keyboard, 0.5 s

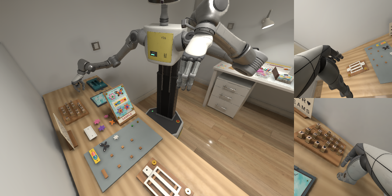R -623 615 911, 1 100 1, -76 2 -65, 10, tips 16 32 134, 16 70 136, 6 47 80, -11 43 71. L 141 238 409, 0 100 0, 52 0 85, 104, tips 9 10 133, 25 -112 135, 7 -113 135, -11 -113 131. Base. Camera 712, -3 63 78, 100 4 0

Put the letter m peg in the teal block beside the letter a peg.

R> a35 f1 s113 x1
